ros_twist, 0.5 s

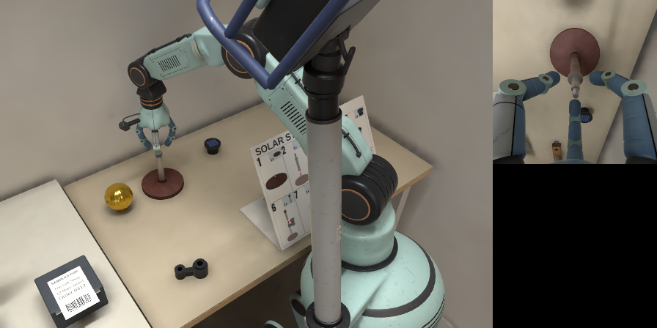R 561 84 157, 1 0 -100, 78 -63 1, 45, tips 0 -31 147, 26 15 147, -26 15 147. Base. Camera -309 697 1020, 49 -56 -67, -75 -66 2

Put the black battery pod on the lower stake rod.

twist: {linear: {x: -0.162, y: 0.108, z: 0.024}, angular: {x: 0.00, y: 0.01, z: 0.27}}
gripper: {position: 0.048}
thumb: {thumb_x: 0.000, thumb_y: 0.000, thumb_z: 0.000}
index: {index_x: 0.000, index_y: 0.000, index_z: 0.000}
middle: {middle_x: 0.000, middle_y: 0.000, middle_z: 0.000}
cmd_vel: {linear: {x: 0.000, y: 0.000}, angular: {z: 0.000}}
